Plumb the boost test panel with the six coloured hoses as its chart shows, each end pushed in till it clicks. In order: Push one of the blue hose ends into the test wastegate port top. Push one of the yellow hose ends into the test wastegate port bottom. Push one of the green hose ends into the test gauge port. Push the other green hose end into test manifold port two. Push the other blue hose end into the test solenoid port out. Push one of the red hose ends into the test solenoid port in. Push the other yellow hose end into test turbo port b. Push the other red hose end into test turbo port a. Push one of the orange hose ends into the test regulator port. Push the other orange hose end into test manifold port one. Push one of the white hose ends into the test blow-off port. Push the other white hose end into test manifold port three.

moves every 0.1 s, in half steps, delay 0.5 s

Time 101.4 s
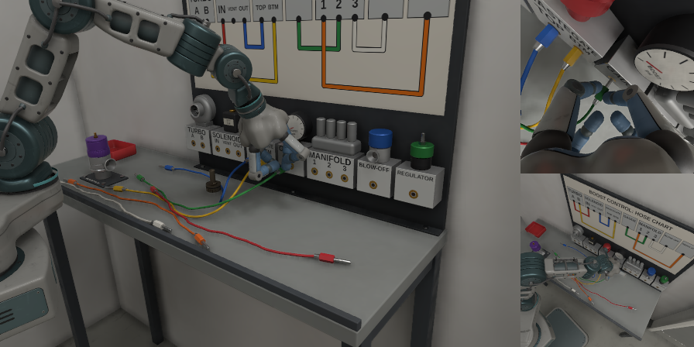C521 R509582475539587530572492431027t500475661i502500652m500520624r479500624e421494444

Rt500496499
hold
Rt500496499
Rt500496499
Rt500494499
Rt500494500
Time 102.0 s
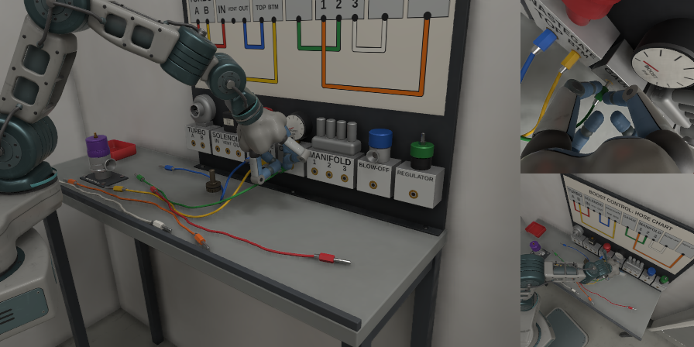C521 R510582476543583536572492431027t500475661i502500652m500520624r479500624e420494443

Rt500498499
hold
hold
hold
R500500498498498500500
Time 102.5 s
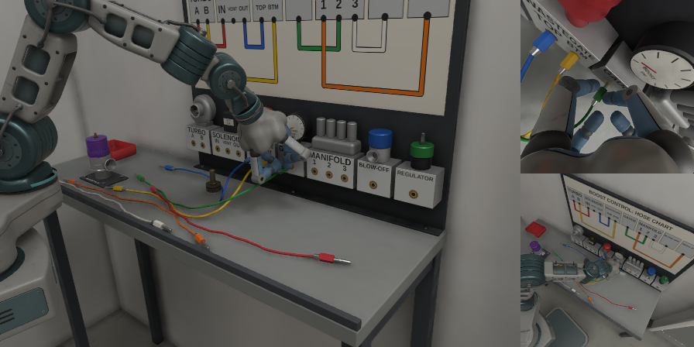C521 R510582476544582536572492431033t500468660i501500652m500520624r479500624e420494443

R497502494498496502500
R492504489496494503500t500501500
R489504486494492503500
R485504486493490505500
R485506486493492505500
R488506490495494505500
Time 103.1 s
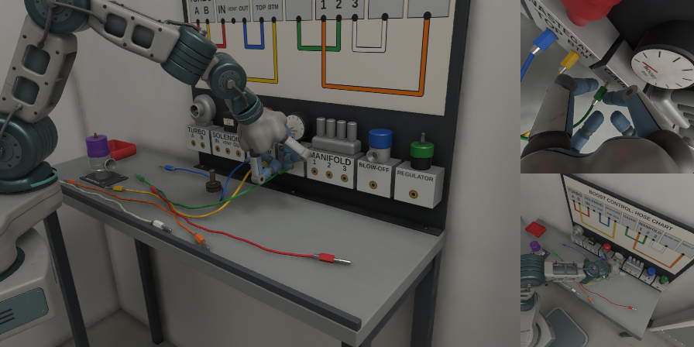C521 R510582476543583536572492431035t500467659i501500652m500520624r479500624e420494443

R491504496498496502500
hold
hold
R498500500
hold
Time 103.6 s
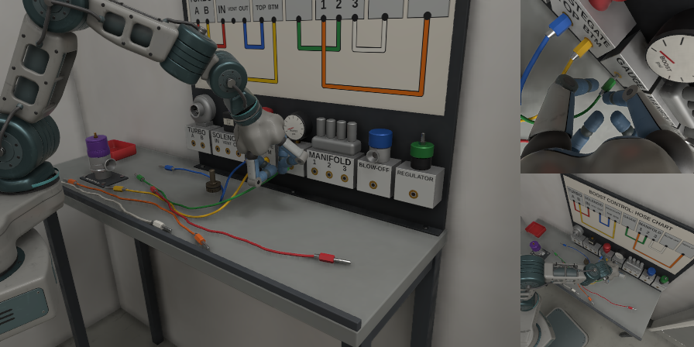C521 R507583472538586534577491437034t500467659i502500652m500520624r479500624e420493442

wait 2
Rt500509503
hold
Rt500511501
Rt500517496
hold
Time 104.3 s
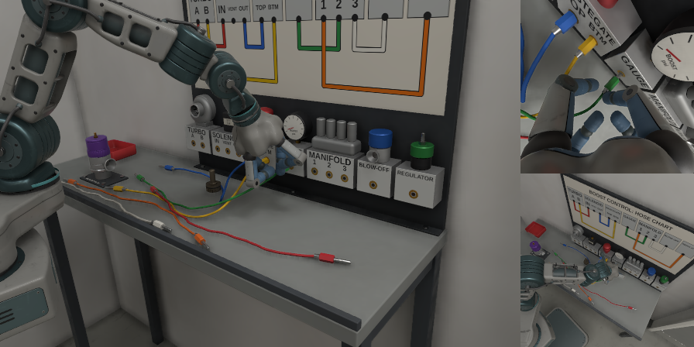C521 R506583472537586535578492438034t500467659i502500652m500520624r479500624e420493441

Rt500519493
Rt500521491
Rt500523489
Rt500525487
Rt500526485
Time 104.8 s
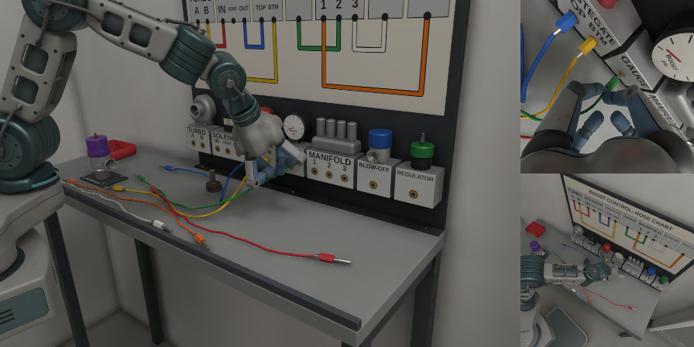C521 R506583472537586535578492438023t500479661i502500652m500520624r479500624e420493441

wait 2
R502498502
R505496505
R510496510
R513496516
R518498519
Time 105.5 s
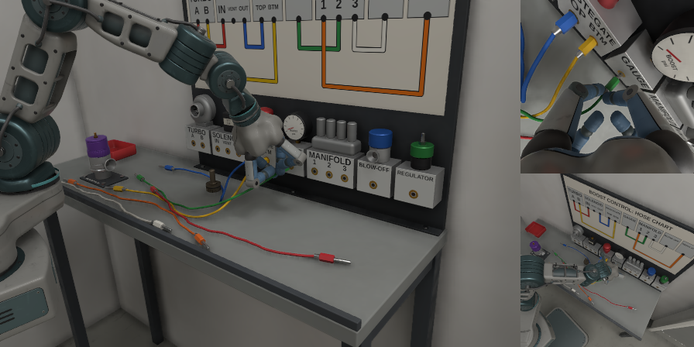C521 R506583472537586535578492438021t500481661i502500652m500520624r479500624e420493441

R520498523
R523498526
R523498524500500498500t500517493
Rt500521491
R513496514t500522490
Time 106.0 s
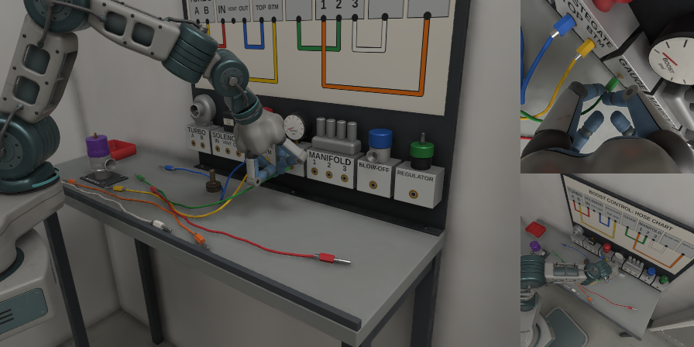C521 R507583473536587534578492438021t500481661i500500650m500520624r479500624e421493442

R508496509t500524489
R502498502t500525487
R498498498t500526485
R495498495
hold
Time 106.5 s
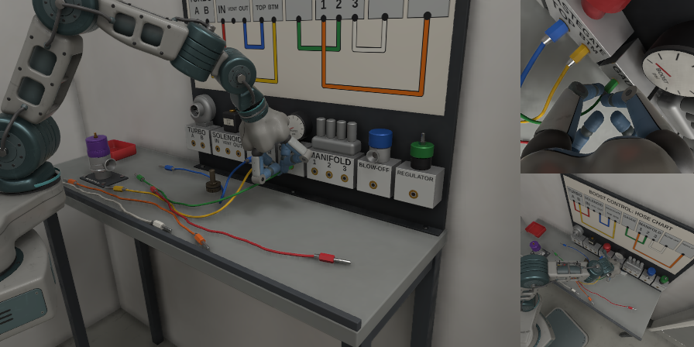C521 R509583475535588533579492439021t500481661i498500649m500520624r479500624e424495443

hold
Rt500495499i503500502
Rt500491498i504500503
Rt500491498i506500504
Rt500491497i506500504
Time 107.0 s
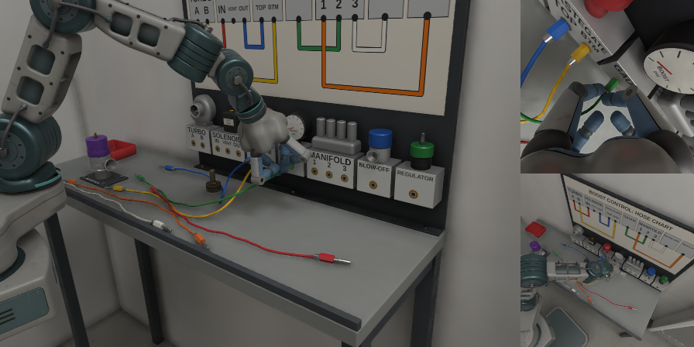C521 R508583475536587534578491439021t500481661i500500650m500520624r479500624e422494442

Rt500485500
R500500500t500489502
Rt500494502i502500501
Ri500500499
Ri498500498
Ri496500497
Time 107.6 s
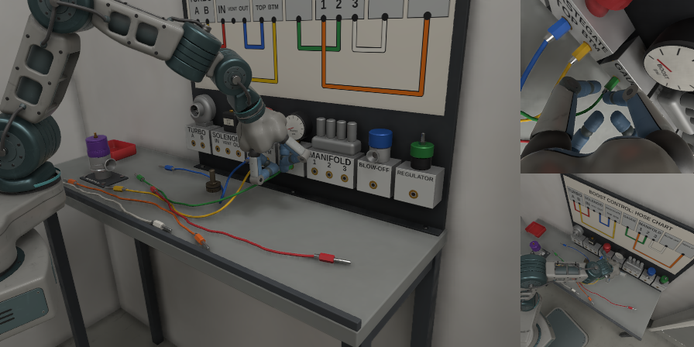C521 R508583474536587534578491438030t500471658i503500652m500520624r479500624e422494442

Ri495500497
Ri494500497
R498498498
R495490495t500502500i500500501
R486482490t500504499i503500502
R466472492500498500500t500505498
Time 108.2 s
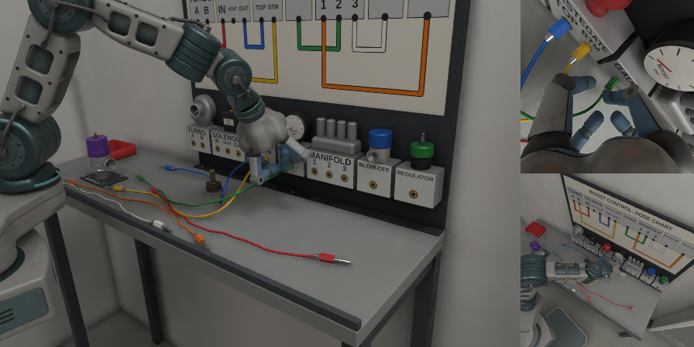C521 R508583474536587534578491438040t500461660i502500651m500520624r479500624e422494442

R443466500500492502500i503500501
R422470516499480506500
R410480530498470511500t500501499
R410488541499464514500
R409494547499462514500
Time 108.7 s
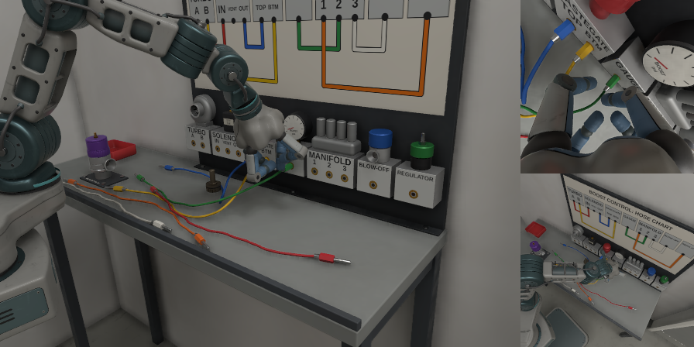C521 R507581473537587534578491438039t500463660i499500650m500520624r479500624e420493442

R410498553497462515500
R411500557497462515500
R413504556499462514500
R415508556499462514500
R415510558499462514500e495510519
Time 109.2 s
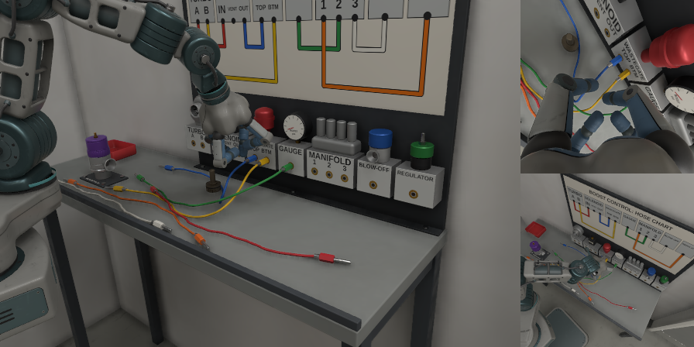C521 R484574480522589540591497458034t500467657i501500651m500520624r479500624e407488442

R415512560498462513500
R415516560498462513500
R418518562499462514500
R420522561499464514500
R420526561498464513500
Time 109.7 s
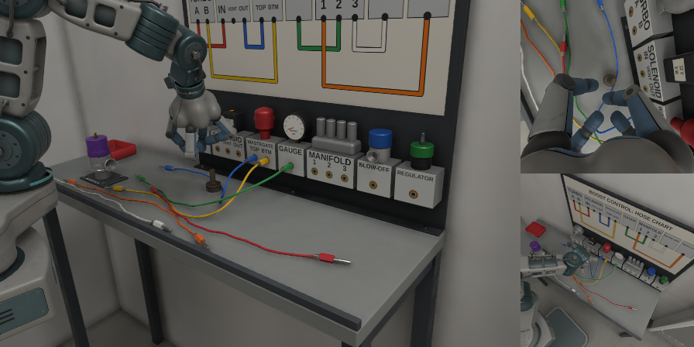C521 R460575495496591541599508491034t500467657i501500651m500520624r479500624e403487445

R421534559498462513500
R431542555499464514500
R445548544501466514500
R461548531500468512500
R479538516499478506500
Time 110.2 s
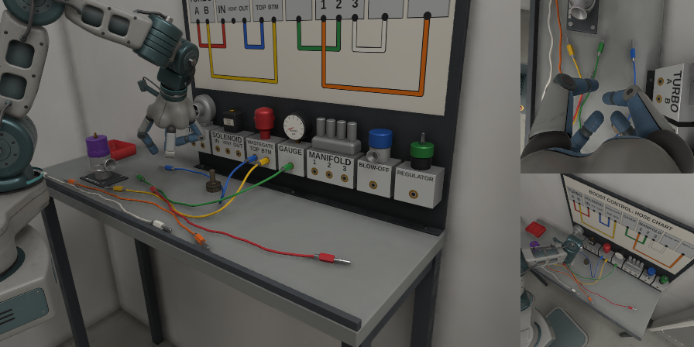C521 R437580510473590533595520525034t500467657i501500651m500520624r479500624e405490452

R491526508500490502500
R498512500
hold
hold
hold
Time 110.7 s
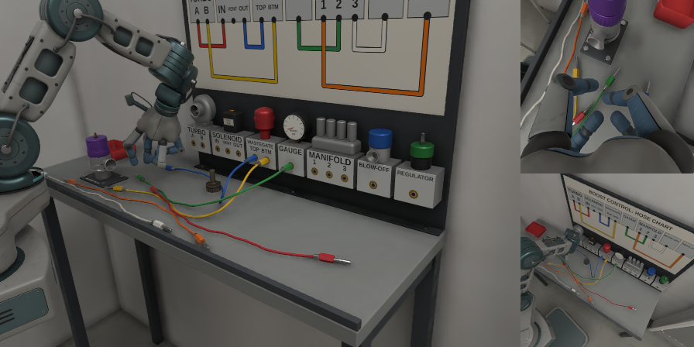C521 R421591522454586520580531552034t500467657i502500651m500520624r479500624e413498465

R495502507
R493508516500502500500
R490516524
R489522526
R490526522500502500500
R494530513
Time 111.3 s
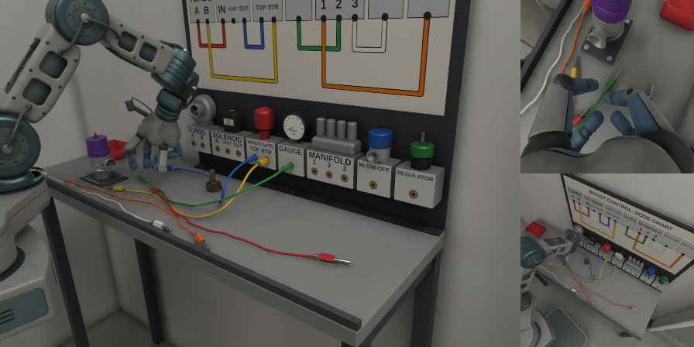C521 R420594522453586519578530554034t500467657i502500651m500520624r479500624e415500467

R497526507500502500500
R498522502
R500514500
R500508500
hold
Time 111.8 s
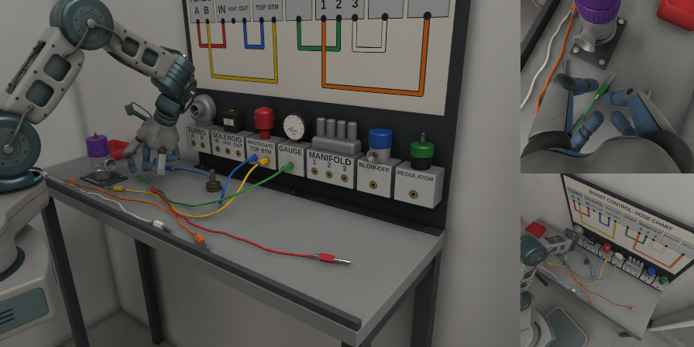C521 R418599528453586519579531553034t500467657i502500651m500520624r479500624e415503471

hold
Rt500505502
Ri500500501
Rt500505502
Rt500505501
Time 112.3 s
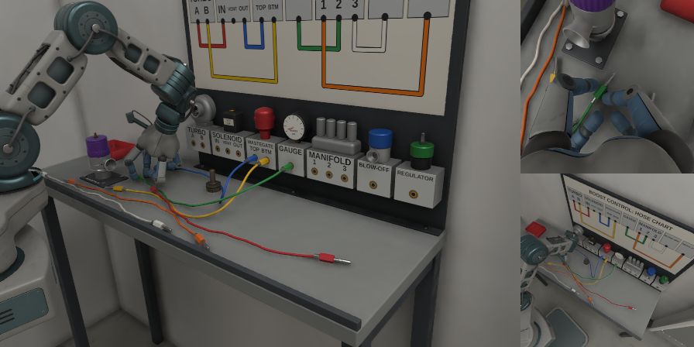C521 R417603529453586520579531553034t500467657i502500651m500520624r479500624e416505472

Rt500505501
Rt500505501
Rt500505501
Rt500507500
Rt500510498
Rt500515494
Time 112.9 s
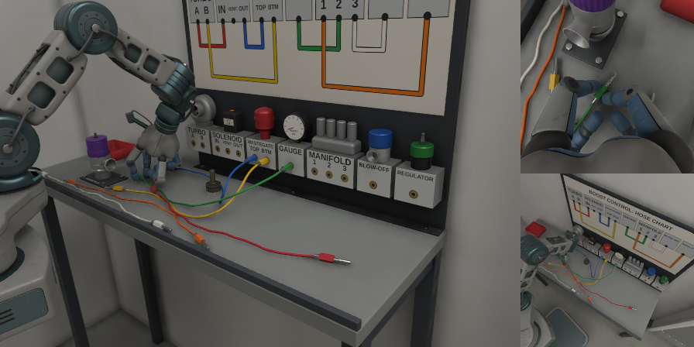C521 R417603529453586520579531553030t500472660i501500651m500520624r479500624e416505472

Rt500515494
Rt500515494
hold
Rt500513495
hold
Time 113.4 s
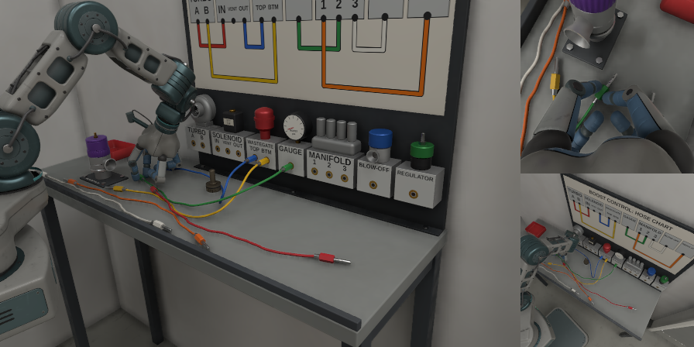C521 R417603528453586520579531553028t500474662i502500652m500520624r479500624e416505472

R502502502
R502496502
R502484500
R501470496
R507456493500502500500
R512446490500504500500
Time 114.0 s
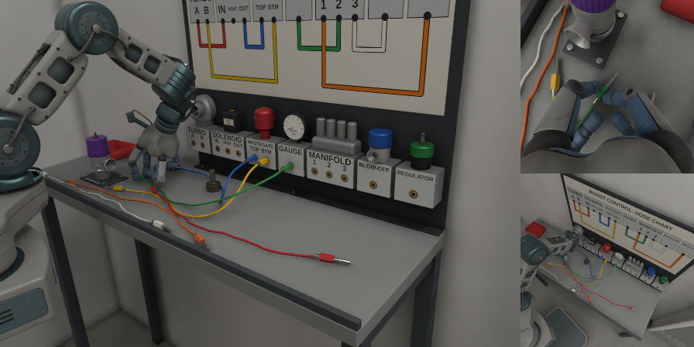C521 R417603528453586520579531553027t500475662i502500652m500520624r479500624e416505472

R522440478499512496500e480474469
R531436468499522494500
R541434456499526492500
R555438445497526492500
R566444437497526494500
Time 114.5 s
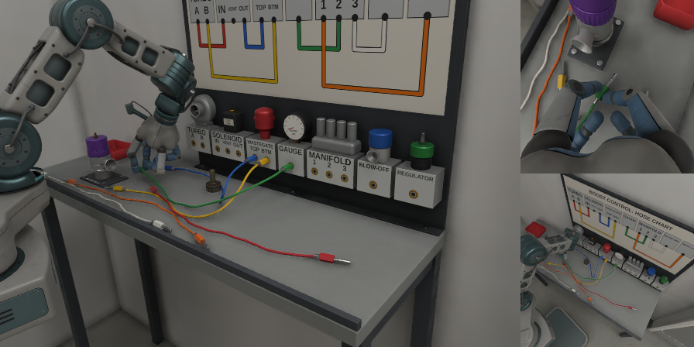C521 R418596528454586520580531552027t500475662i502500652m500520624r479500624e415502470

R570452435499526494500
R573460434499528492500
R573466432497528492500
R575472430497526492500
R579478429497526492500
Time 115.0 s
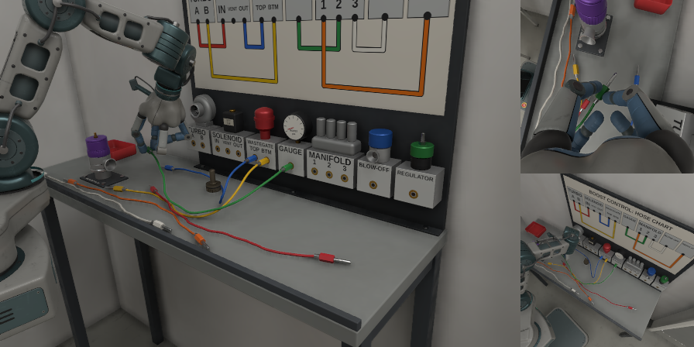C521 R430579517464589528591526534027t500475662i502500652m500520624r479500624e409493459

R579484431497528492500
R579486431497528492500
R581490431498526490500
R583494432498526490500
R581498433497528492500
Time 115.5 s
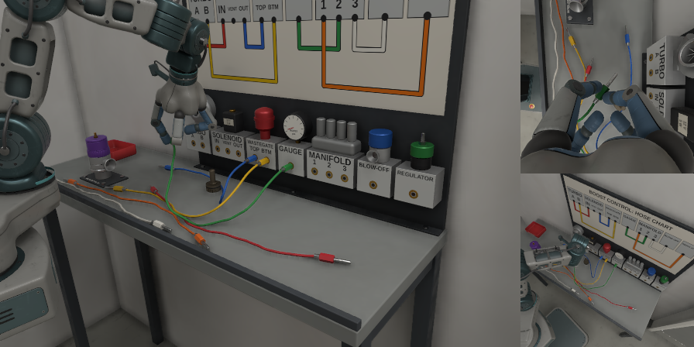C521 R450569499478592534598520509027t500475662i502500652m500520624r479500624e408489448

R582500434497528492500e526510485
R584504434498528490500
R582508436498526490500
R586512438498528490500
R587516440497528492500
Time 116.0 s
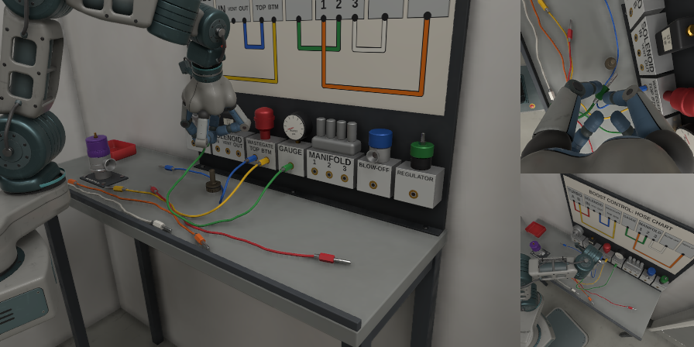C521 R472567481494593536598512484027t500475662i502500652m500520624r479500624e412488441

R588520446496528491500
R588526450498528490500
R586532458498528490500
R580538469498528490500
R565540486496526491500
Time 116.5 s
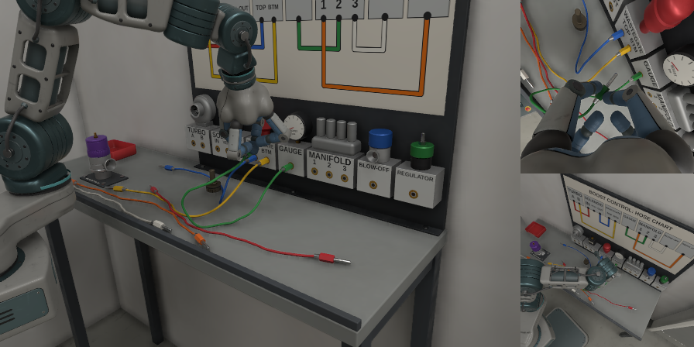C521 R495569463510594534591505459027t500475662i502500652m500520624r479500624e421490437

R549538499496524491500
R530530509499518492500
R516520511
R506510509500502498500
hold
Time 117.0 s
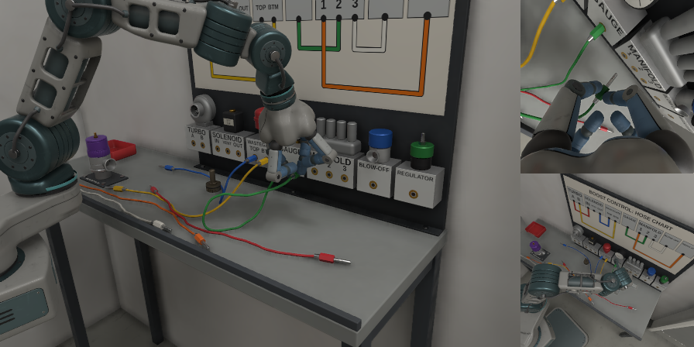C521 R518577452524593527578498437027t500475662i502500652m500520624r479500624e433495433

hold
hold
hold
hold
hold
